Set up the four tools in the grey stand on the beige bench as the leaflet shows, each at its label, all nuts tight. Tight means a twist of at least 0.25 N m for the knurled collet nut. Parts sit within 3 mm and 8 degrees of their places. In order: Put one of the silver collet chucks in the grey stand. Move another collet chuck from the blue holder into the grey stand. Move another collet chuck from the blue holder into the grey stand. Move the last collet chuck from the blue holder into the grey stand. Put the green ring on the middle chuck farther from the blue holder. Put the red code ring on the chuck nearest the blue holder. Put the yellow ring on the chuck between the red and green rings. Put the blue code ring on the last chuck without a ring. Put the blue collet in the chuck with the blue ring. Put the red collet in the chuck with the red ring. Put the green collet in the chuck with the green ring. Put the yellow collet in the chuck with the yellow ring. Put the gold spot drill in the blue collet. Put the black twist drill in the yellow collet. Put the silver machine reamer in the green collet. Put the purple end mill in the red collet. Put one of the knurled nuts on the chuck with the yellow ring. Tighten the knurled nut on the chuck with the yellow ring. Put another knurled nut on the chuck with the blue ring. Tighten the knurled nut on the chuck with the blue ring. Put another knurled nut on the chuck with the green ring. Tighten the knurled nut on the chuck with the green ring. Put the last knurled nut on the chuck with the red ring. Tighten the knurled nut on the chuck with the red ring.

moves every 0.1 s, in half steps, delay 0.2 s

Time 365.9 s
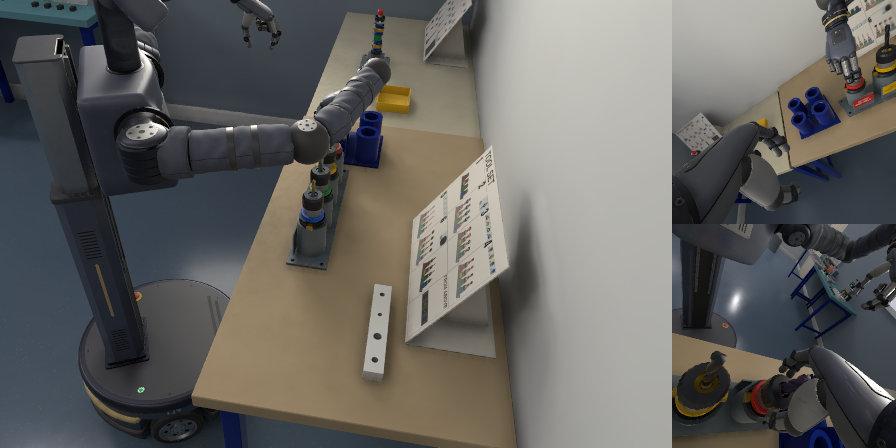C541 R518696574499600501407499536057t515511624i524583625m507583625r490540566l479539559e501658503 L464663638500600500400500495046t515484624i524423625m506422625r490460566l479461559e374645673

R501498497496456497500
R501500497496480497500
hold
hold
hold
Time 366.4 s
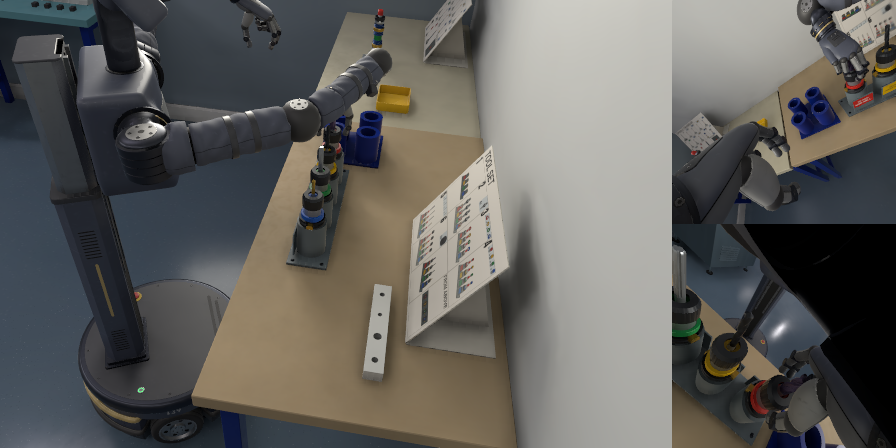C541 R518696574500600500400500500057t515511624i524583625m507583625r490540566l479539559e498657516 L464663638500600500400500495046t515484624i524423625m506422625r490460566l479461559e374646673

R500500500500502500500t500505500i500495500m500495500
R500500500500506500500
R500500500500508500500t500505500i500495500m500495500
R500500500500510500500t500504500i500495500m500495500
R500500500500512500500t500499500i500495500m500495500e504494482
R499500498500518500500i500495500m500495500
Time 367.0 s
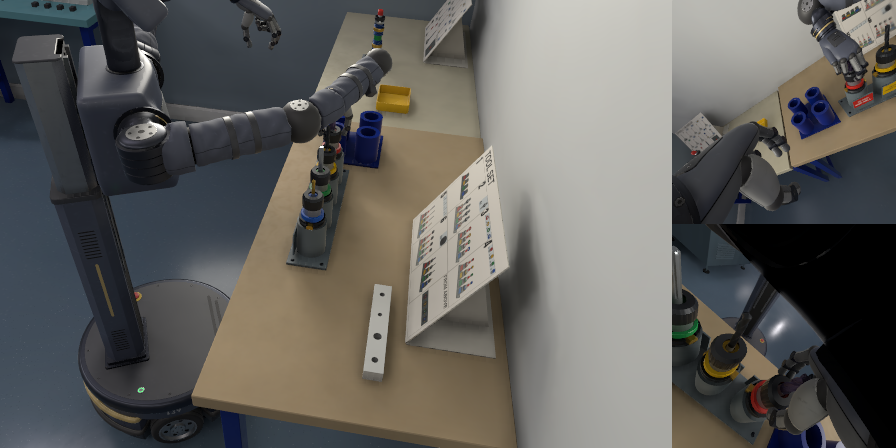C541 R518696574500600500400500505047t515515624i524577625m507578625r490540566l479539559e498657514 L464663638500600500400500495046t515484624i524423625m506422625r490460566l479461559e374646673

R499500498500534500500t501508499i499497499m500497499
R502500499500554500500t501518498i498493499m499493498r500500497l501500498
R504500498502578499500t502525495i498490498m499491497e523506409
R502500499502594499500m500490497r500500497l501500497
R500500500500602500500t501523495i499486497m500487496r500500497l501500497
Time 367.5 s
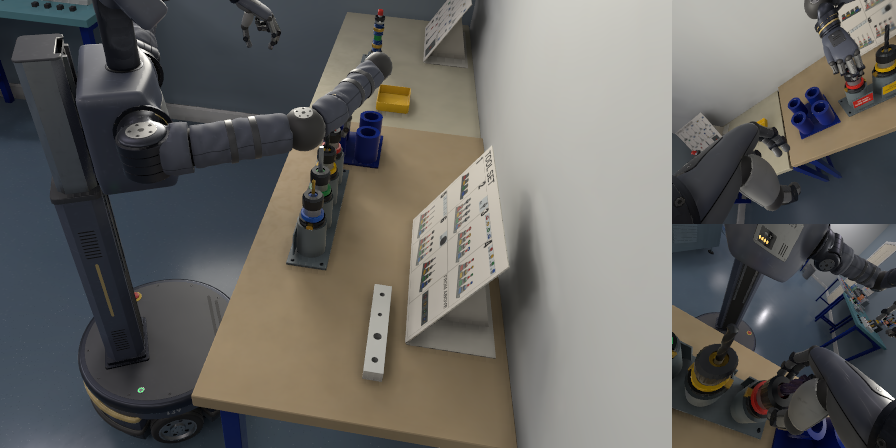C541 R518696574500600499408500538043t515517624i524575625m506575625r490540564l479539558e502658500 L464663638500600500400500495046t515484624i524423625m506422625r490460566l479461559e374646673

R500500500500602500500e502484400
R500500500502600499500r500500497l500500498
R500500500502598499500r500500497l500500498e488448430
R499500498502592499500
R499500498502584499500t503523495i498488498r500501497l500501498e483432471
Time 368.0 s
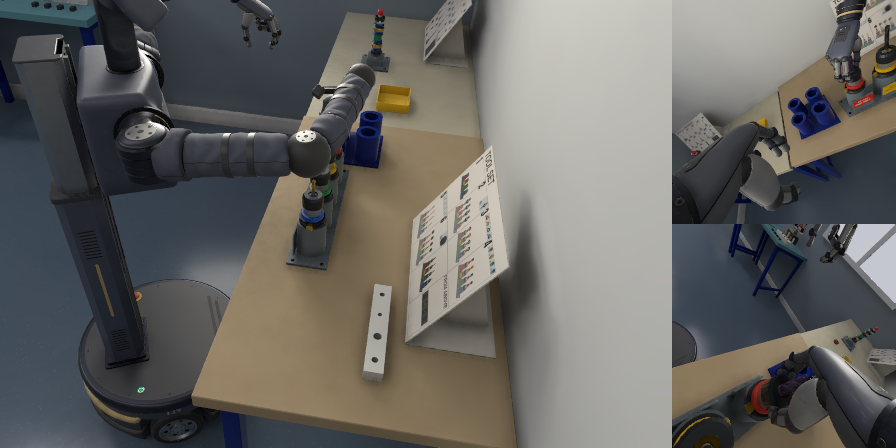C541 R518696574500600499486501599042t514517624i525574625m506574625r490540560l479539554e502651475 L464663637500600500400500495046t515484624i524423625m506422625r490460566l479461559e374646673

R500500500500580500500
R499500498500580500500
R499500498499580498500e491462522
R499500498497586499500t504523495i498487497r499501499l500501499e501486536
R499500498497596499500
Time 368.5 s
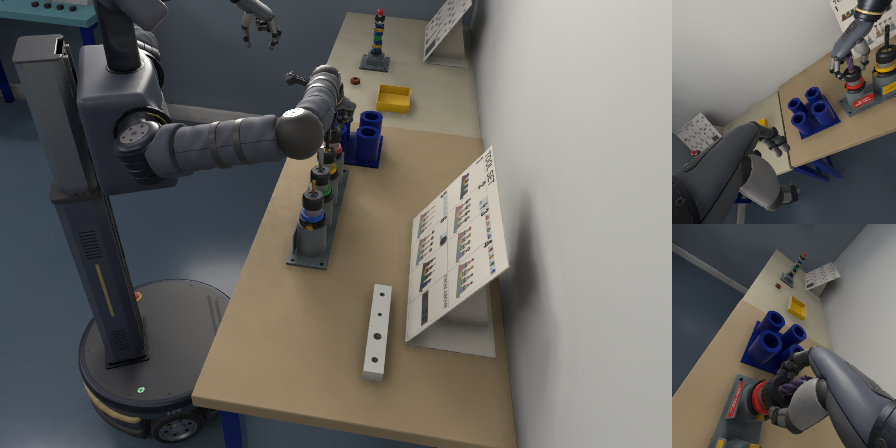C541 R518696574499600500552500585042t513518624i525574625m506575625r490541557l479540552e498636474 L464663638500600500400500495046t515484624i524423625m506422625r490460566l479461559e374645673

R500500500499602498500
R500500500499604498500t504523495r500502499l500501500
R499500498497606499500e485478600
R500500500496606500500
R498500501496604500500e477492602
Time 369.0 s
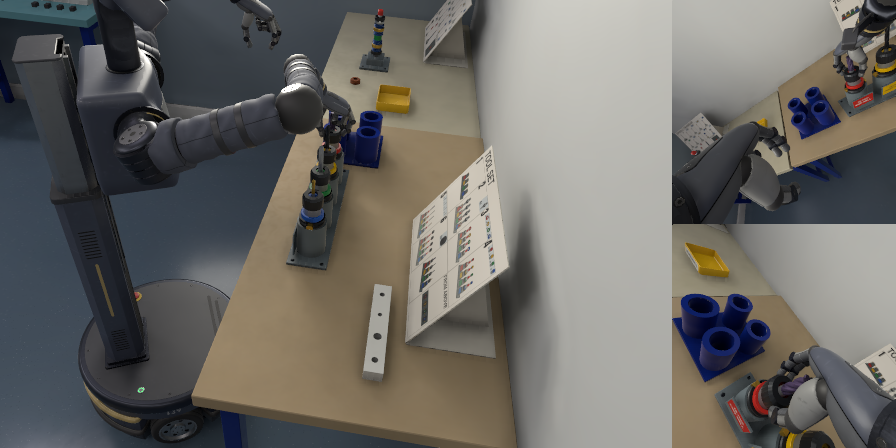C541 R518696574499600502599501510042t515518624i525574625m506575625r490543556l478542551e497632493 L464663638500600500400500495046t515484624i524423625m506422625r490460566l479461559e374645673

R498498501497602499500
R498498501497588499500e481510575
R498498501497566499500
R498498501497540499500
R498498501498516501500
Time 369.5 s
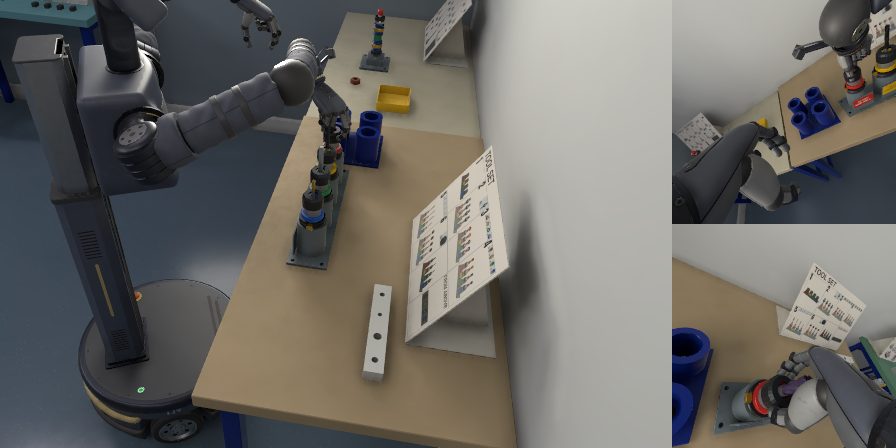C541 R518696574500600501570501429042t515517624i525574625m506575625r490543556l478542551e492633514 L464663638500600500400500495046t515484624i524423625m506422625r490460566l479461559e374645673

hold
hold
R498498501500526500500t504528493i497485497m500486496e504528516
R498498501500552500500t505538488i497480495m500481494
R498498501500562500500t505539487i497479494m499480493e491522539
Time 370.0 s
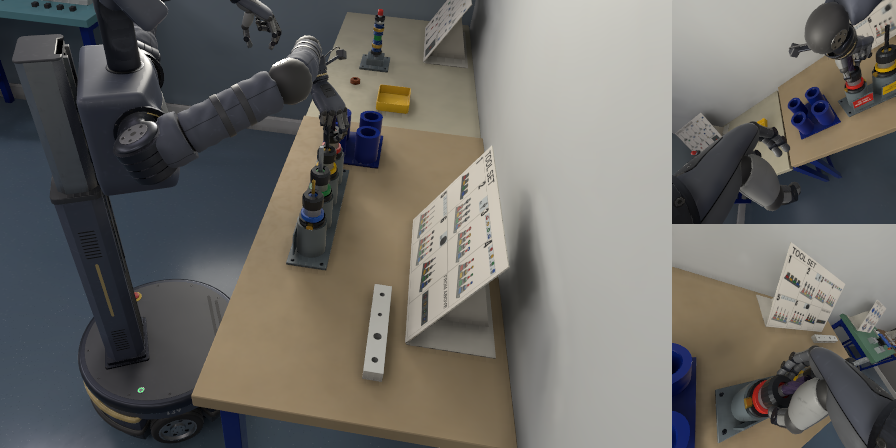C541 R518696574500600500555500417042t515517624i525574625m506575625r490543556l478542551e493636517 L464663637500600500400500495046t515484624i524423625m506422625r490460566l479461559e374645673

R498498501500560500500e480500540
R497498499500538500500i497479494
hold
Rt510539487m500479493
hold
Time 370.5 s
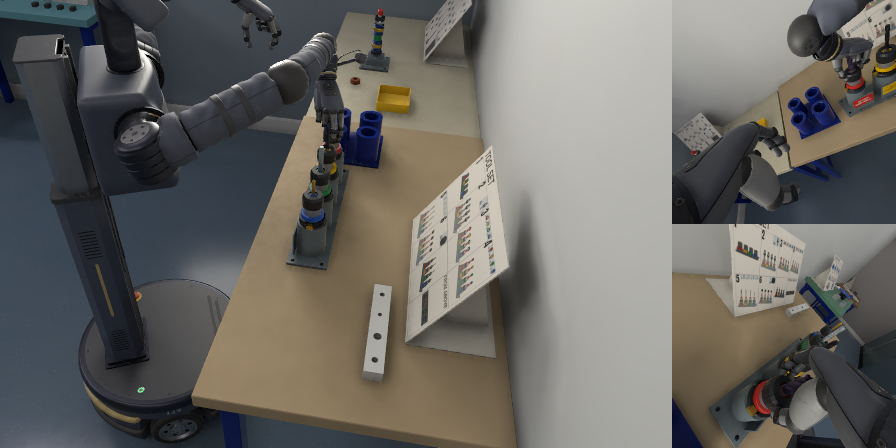C541 R519696574500600501519500402041t511518624i525573625m506575625r490543556l478542551e490638524 L464663638500600500400500495046t515484624i524423625m506422625r490460566l479461559e374646673

R496498500498504501500
R497498499498518501500t511539487e489494514
R497498499500532500500e484490522
R496498500500538500500e482492525
R496498500500538500500e481494528
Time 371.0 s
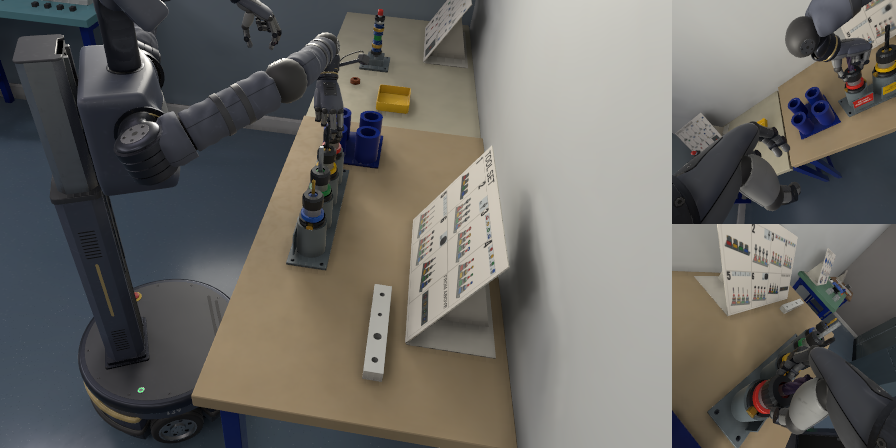C541 R519696574500600500507500400041t511518624i526573625m508575625r490543556l478542551e488637526 L464663638500600500400500495046t515484624i524423625m506422625r490460566l479461559e374645673

R496498502500524500500t512539486
R496498500500510500500
R494498501t516539486i495479494m497478492
hold
Rt513530492i496484497m498483495
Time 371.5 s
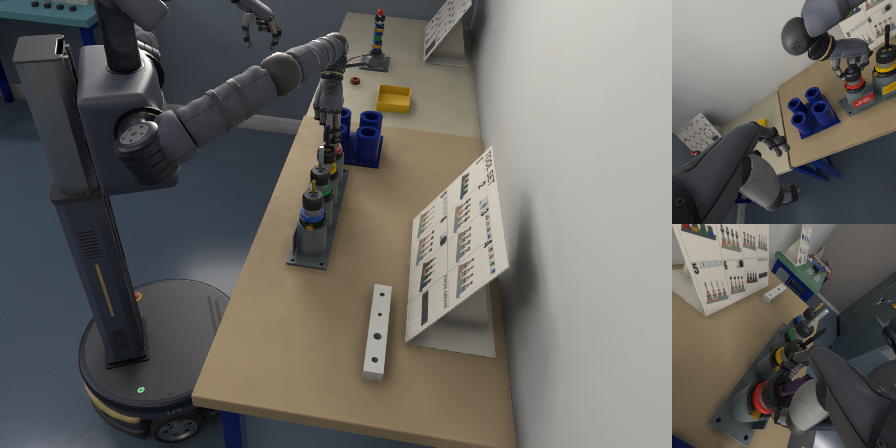C541 R519696574500600500491500400041t510519624i526573625m508575626r490543556l478542551e486637530 L464663638500600500400500495046t515484624i524423625m506422625r490460566l479461559e374645673

R496498500500500500500t504511499i499494499m501494499
R496498500500496500500t499499500i501500500m501501500
R496500500501492502500t499498500i500502500m501502500e505502493
R496500500499488503500t499497500i499503500m501503500e507504492
R497498499498482501500t499496500i499503500m501504500e508504489
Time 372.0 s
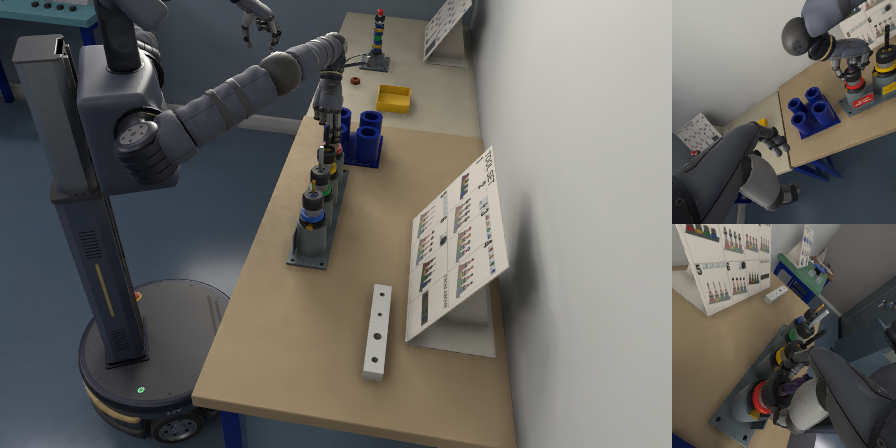C541 R518696574500600500495500400045t511516624i527576625m508577626r490543556l478542551e486636529 L464663638500600500400500495046t515484624i524423625m506422625r490460566l479461559e374646673

R500494500500478500500t502492500i499509500m500508500r500498504l501498502
R500478500500478500500t504494500i498508500m499505500r500499503l500499503
R502456499500476500500t504497500i498504500m498502499r500498507l501498506
R499438498500472500500t503500500r500499504
R499428498500468500500l500500503
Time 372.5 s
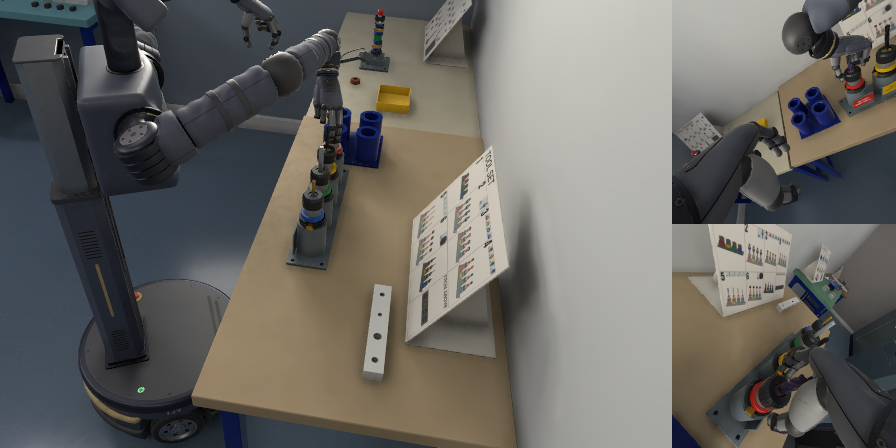C541 R518691574500600500515500401060t513509624i525585626m507584626r490542560l478540554e487633526 L464663638500600500400500495046t515484624i524423625m506422625r490460566l479461559e374646673

R501424493500464500500t501501500i499499500r500500502l500500502
R502426487500464500500r500500502
R504442478500464500500r500500502
R506460468500464500500r500500502l501500501e500456444
R507468458500464500500e495452435
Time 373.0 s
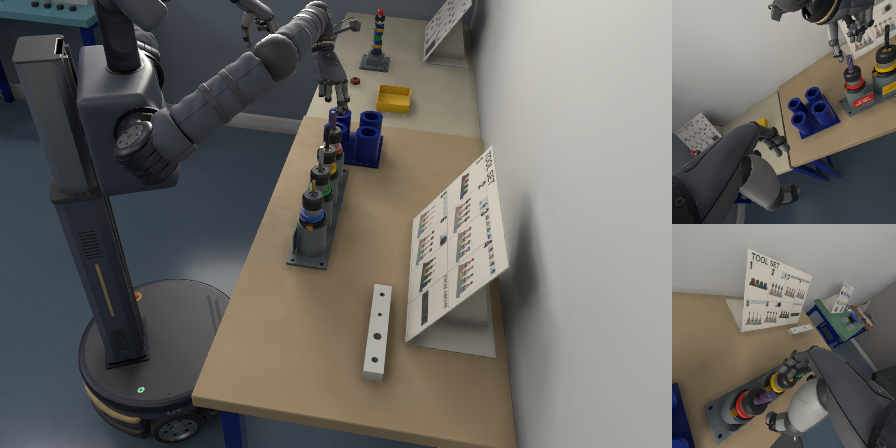C541 R519673571500600500546500411058t515510624i524584626m506584625r490541564l478539559e485621517 L464663638500600500400500495046t515484624i524423625m506422625r490460566l479461559e374646673

R508468451500466500500r500499501e496458428
R507468449500466500500e499468424
R508468451500464500500
R510468450500464500500e493476422
R510468450500466500500e481470424
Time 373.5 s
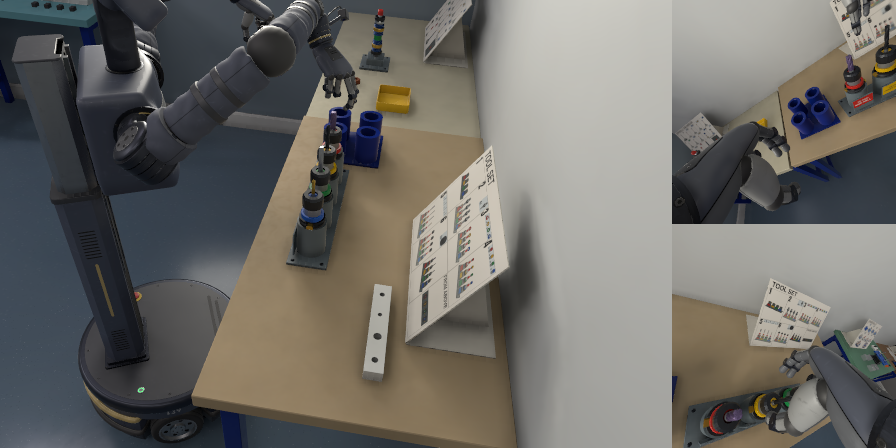C541 R521664559500600500573500432058t515510624i524584626m506584625r490540566l479539559e484611497 L464663638500600500400500495046t515484624i524423625m506422625r490460566l479461559e374645673

R508468451500466500500e481474424
R507468449500464500500
R507468449500464500500
R510468450500466500500
R510468450500466500500
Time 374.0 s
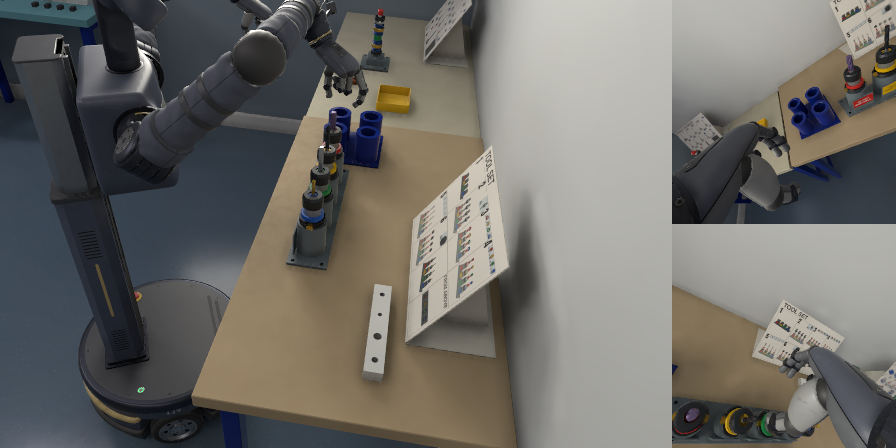C541 R523655545500600500592500461058t515510624i524584626m506584625r490540566l479539559e481606476 L464663638500600500400500495046t515484624i524423625m506422625r490460566l479461559e374645673

R508468451500464500500
R506470452500464500500
R508470451500466500500
R509474457500470500500
R507480465500476500500
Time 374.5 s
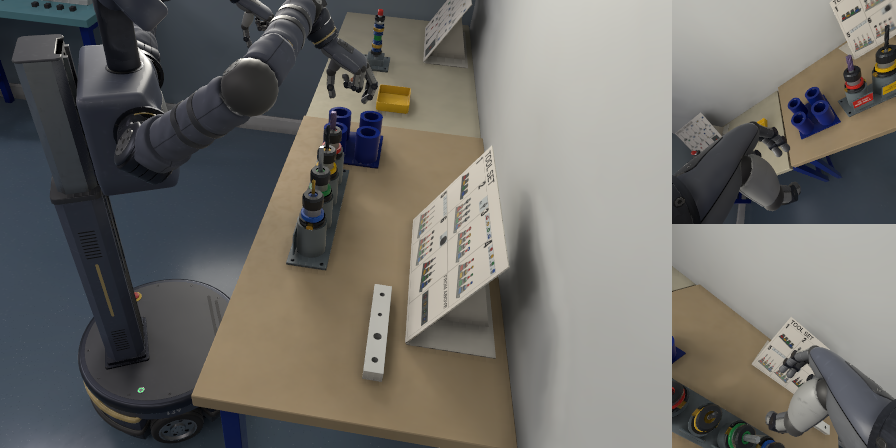C541 R525646531500600500600500493058t515510624i524584626m506584625r490540566l479539559e478611456 L464663638500600500400500495046t515484624i524423625m506422625r490460566l479461559e374645673

R503488480500486500500
hold
hold
hold
hold
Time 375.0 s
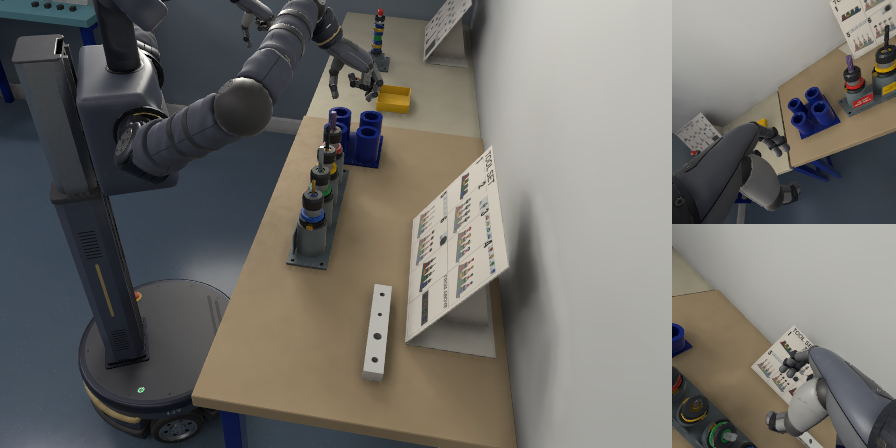C541 R526644526501600500600499505058t515510624i524584626m506584625r490540566l479539559e477614450 L464663638500600500400500495046t515484624i524423625m506422625r490460566l479461559e374645673

hold
hold
hold
hold
hold
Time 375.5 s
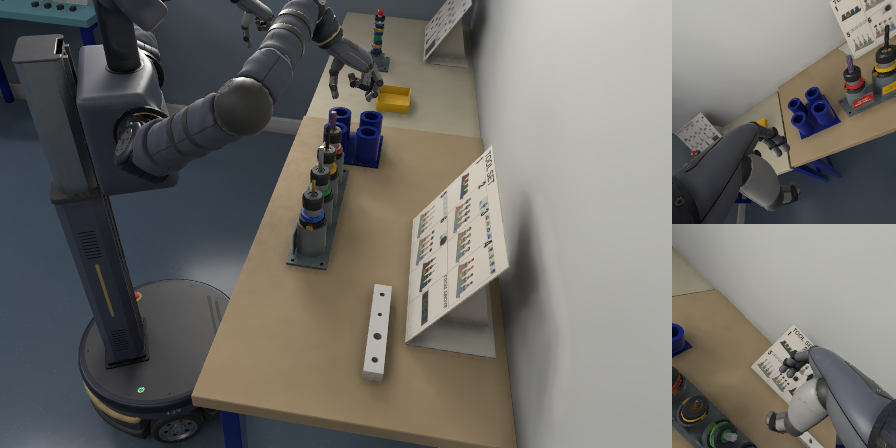C541 R526644526501600500600499505058t515510624i524584626m506584625r490540566l479539559e477614450 L464663638500600500400500495046t515484624i524423625m506422625r490460566l479461559e374645673

hold
hold
hold
hold
hold
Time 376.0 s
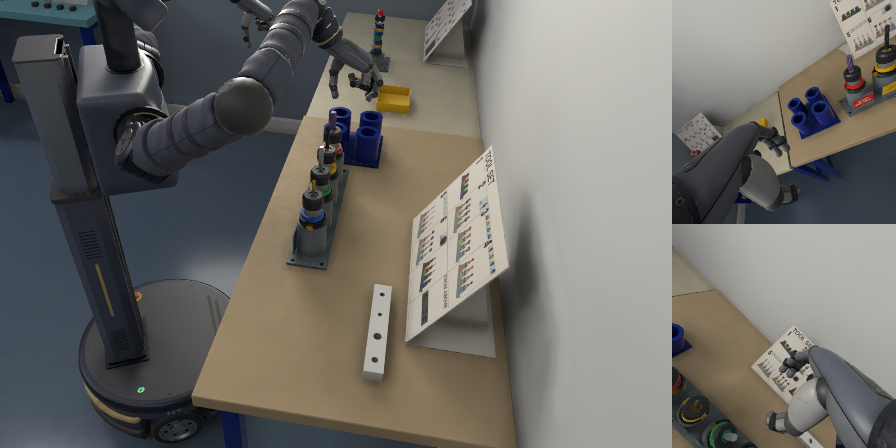C541 R526644526500600500600500505058t515510624i524584626m506584625r490540566l479539559e477614450 L464663638500600500400500495046t515484624i524423625m506422625r490460566l479461559e374645673

done
